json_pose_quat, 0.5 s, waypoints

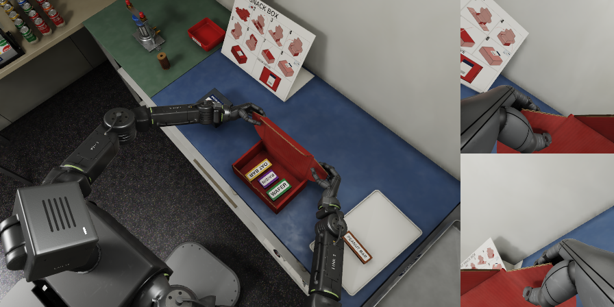R 633 -255 1034, 34 92 -17, 92 -36 -12, 19, tips 13 23 104, 18 54 106, 3 56 105, -10 55 102, -23 56 91. L 680 1 1033, 0 -99 -16, -99 -2 12, 18, tips 13 -24 105, 18 -55 105, 3 -54 105, -11 -54 103, -23 -57 92. Base. Camera 223 -360 1979, 27 35 -90, 61 -78 -12
{"right": {"position": [0.633, -0.255, 1.034], "rotation": [0.400, -0.652, -0.397, -0.508], "gripper": 0.019, "thumb": [0.013, 0.023, 0.104], "index": [0.018, 0.054, 0.106], "middle": [0.003, 0.056, 0.105], "ring": [-0.010, 0.055, 0.102], "little": [-0.023, 0.056, 0.091]}, "left": {"position": [0.680, 0.001, 1.033], "rotation": [0.485, 0.570, -0.505, 0.429], "gripper": 0.018, "thumb": [0.013, -0.024, 0.105], "index": [0.018, -0.055, 0.105], "middle": [0.003, -0.054, 0.105], "ring": [-0.011, -0.054, 0.103], "little": [-0.023, -0.057, 0.092]}, "base": [0.000, 0.000, 0.000]}

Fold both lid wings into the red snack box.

{"right": {"position": [0.630, -0.253, 1.034], "rotation": [0.327, -0.699, -0.321, -0.549], "gripper": 0.003, "thumb": [0.013, 0.030, 0.104], "index": [0.018, 0.043, 0.106], "middle": [0.003, 0.047, 0.105], "ring": [-0.010, 0.045, 0.102], "little": [-0.023, 0.046, 0.092]}, "left": {"position": [0.676, 0.000, 1.033], "rotation": [0.418, 0.633, -0.441, 0.479], "gripper": 0.000, "thumb": [0.013, -0.033, 0.105], "index": [0.018, -0.045, 0.105], "middle": [0.003, -0.045, 0.105], "ring": [-0.011, -0.042, 0.102], "little": [-0.023, -0.047, 0.092]}}
